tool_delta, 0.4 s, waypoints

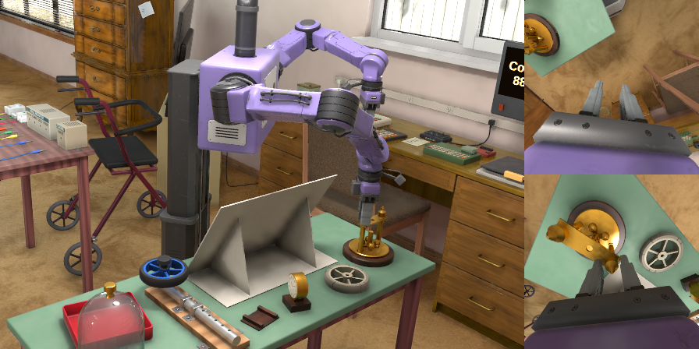R 345 749 1669, 0 100 -2, 1 -2 -100, 32. L 385 564 2016, 1 100 1, -5 -1 100, 32. Base. Camera 884, 2 35 94, 100 -6 0

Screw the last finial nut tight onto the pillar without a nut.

R500500499500501445500 L500500500500500499500 B500500500
